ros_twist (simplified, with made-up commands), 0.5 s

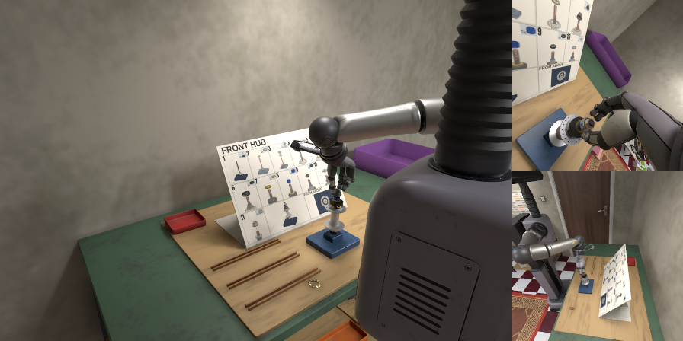R 395 -357 186, 0 0 -100, -3 -100 0, 24, tips 12 21 104, 20 57 105, 6 58 105, -8 33 55. Base. Camera -15 343 549, 67 -65 -37, -70 -72 -1

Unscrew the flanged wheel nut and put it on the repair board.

twist: {linear: {x: 0.000, y: 0.000, z: 0.001}, angular: {x: 0.00, y: 0.00, z: 0.01}}
gripper: {position: 0.016}
thumb: {thumb_x: 0.000, thumb_y: 0.010, thumb_z: 0.000}
index: {index_x: 0.000, index_y: -0.009, index_z: 0.000}
middle: {middle_x: 0.000, middle_y: -0.010, middle_z: 0.000}
ring: {ring_x: 0.000, ring_y: 0.000, ring_z: 0.000}
cmd_vel: {linear: {x: 0.000, y: 0.000}, angular: {z: 0.000}}
